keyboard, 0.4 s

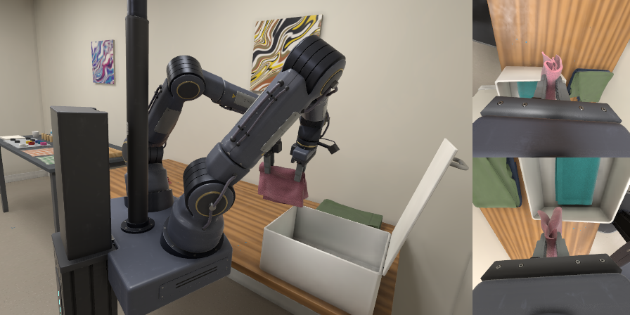R 241 252 864, 0 96 29, -54 24 -81, 17. L 144 251 930, 15 97 19, 54 -24 81, 17. Base. Camera 550, 2 23 97, 100 -8 0

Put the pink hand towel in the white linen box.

R> f1 x5 L> x5 B 27 -78 -1.5
